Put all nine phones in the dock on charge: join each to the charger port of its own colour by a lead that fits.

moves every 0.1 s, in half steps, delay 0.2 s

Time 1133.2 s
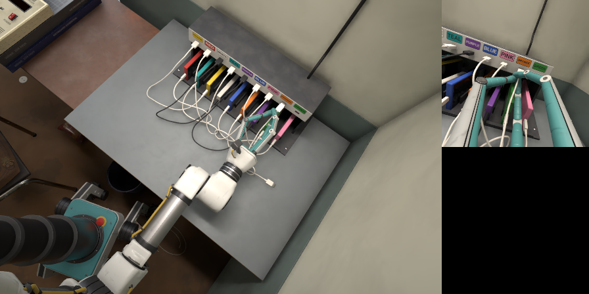C571 R553680338558499582580519444000t500498698i507495699m503506698e444671217

hold
hold
hold
hold
hold
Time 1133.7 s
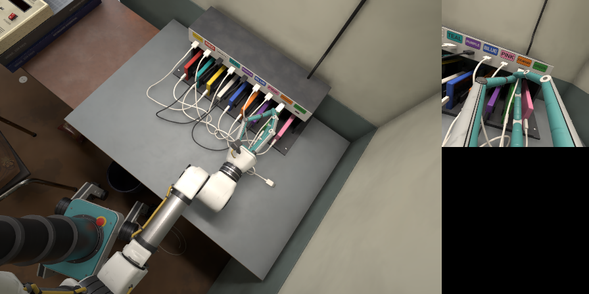C571 R554680339558499582580519444000t500498698i507495699m503506698e444671218

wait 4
R498496501
hold
R499496502
R501496502
R501496502
hold
hold
hold
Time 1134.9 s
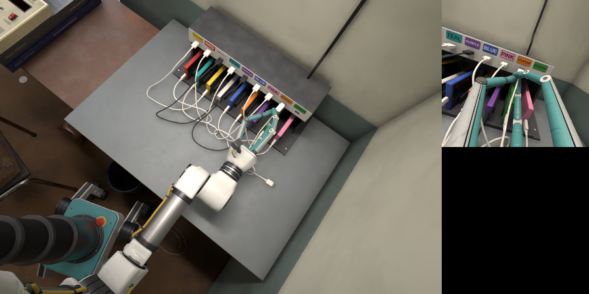C571 R554680339558499582580519444000t500498698i507495699m503506698e445671218

hold
hold
hold
hold
